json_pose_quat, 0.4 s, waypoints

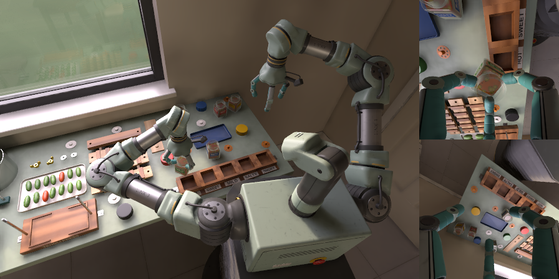R 451 -39 341, 0 0 -100, -25 97 0, 88, tips 0 -58 146, 43 25 147, -43 25 147. L 366 297 124, 0 0 -100, -82 -58 0, 44, tips 0 33 137, 26 -15 132, -24 -13 132. Base. Camera -208 271 929, 64 -9 -76, -14 -99 1
{"right": {"position": [0.451, -0.039, 0.341], "rotation": [0.002, 0.124, -0.992, -0.002], "gripper": 0.088, "thumb": [0.000, -0.058, 0.146], "index": [0.043, 0.025, 0.147], "middle": [-0.043, 0.025, 0.147]}, "left": {"position": [0.366, 0.297, 0.124], "rotation": [0.002, -0.889, 0.459, -0.001], "gripper": 0.044, "thumb": [0.000, 0.033, 0.137], "index": [0.026, -0.015, 0.132], "middle": [-0.024, -0.013, 0.132]}, "base": [0.000, 0.000, 0.000]}

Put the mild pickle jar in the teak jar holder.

{"right": {"gripper": 0.067, "thumb": [0.000, -0.044, 0.146], "index": [0.034, 0.020, 0.142], "middle": [-0.034, 0.020, 0.142]}, "left": {"position": [0.368, 0.207, 0.126], "rotation": [0.002, -0.785, 0.619, -0.001], "gripper": 0.029, "thumb": [0.000, 0.018, 0.130], "index": [0.009, -0.004, 0.122], "middle": [-0.009, -0.005, 0.124]}}
